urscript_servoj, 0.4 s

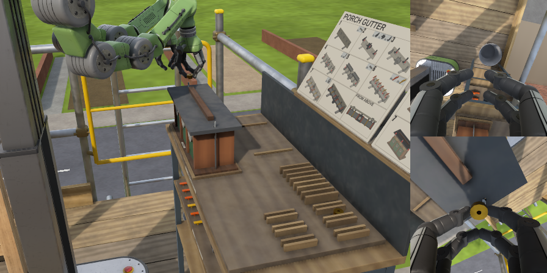R joints -45 22 49 44 128 138 28, 475 202 229, 8 10 -99, -82 57 -1, 18, tips 18 -16 146, 18 18 146, -18 6 142, -18 -5 142. L joints 40 -10 79 42 123 144 -87, 421 481 187, 0 0 -100, 99 17 0, 15, tips 18 15 146, 18 -15 146, -18 -16 146, -18 15 147. Torso joints 830. Base. Camera 177 -1300 685, 20 88 -43, 97 -23 -2
servoj([-0.7848, 0.3865, 0.8560, 0.7753, 2.2385, 2.4103, 0.4813]) # right
rq_move(218) # right
set_thumb([0.018, -0.016, 0.146]) # right
set_index([0.018, 0.018, 0.146]) # right
set_middle([-0.018, 0.006, 0.142]) # right
set_ring([-0.018, -0.005, 0.142]) # right
servoj([0.6922, -0.1715, 1.3780, 0.7317, 2.1473, 2.5115, -1.5133]) # left
rq_move(225) # left
set_thumb([0.018, 0.015, 0.146]) # left
set_index([0.018, -0.015, 0.146]) # left
set_middle([-0.018, -0.016, 0.146]) # left
set_ring([-0.018, 0.015, 0.147]) # left
set_torso([0.830])
set_base([0.000, 0.000, 0.0000])

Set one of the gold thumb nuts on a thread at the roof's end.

servoj([-0.7999, 0.4304, 0.8059, 0.7627, 2.2972, 2.3621, 0.4524]) # right
rq_move(248) # right
set_thumb([0.019, 0.004, 0.137]) # right
set_index([0.017, -0.014, 0.130]) # right
set_middle([-0.018, -0.012, 0.132]) # right
set_ring([-0.018, 0.013, 0.132]) # right
servoj([0.6919, -0.1724, 1.3794, 0.7313, 2.1468, 2.5131, -1.5139]) # left
set_index([0.018, -0.016, 0.147]) # left
set_middle([-0.018, -0.016, 0.147]) # left
set_ring([-0.018, 0.016, 0.147]) # left
set_base([0.000, 0.000, 0.0006])
